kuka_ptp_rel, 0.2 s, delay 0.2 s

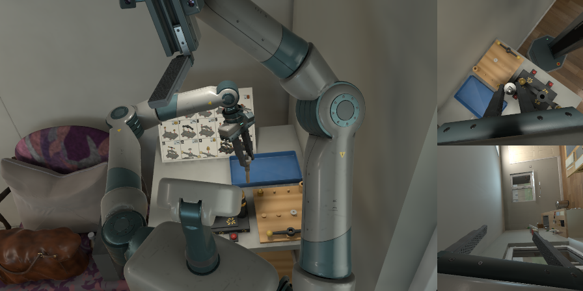R joints 144 -9 -47 64 51 86 53, -2 -6 1904, -93 -35 9, 0 -25 -97, 128. L joints 94 44 -84 100 -75 88 135, 605 189 1128, -5 -25 -97, -98 21 -1, 31. Torso joints 783. Base. Camera -316 -307 2119, 63 41 -66, 49 -87 -7

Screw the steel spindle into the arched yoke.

L: PTP_REL {A1 0.62, A2 5.13, A3 0.36, A4 4.63, A5 1.33, A6 0.53, A7 -0.24}
L: GRIP(0.4)
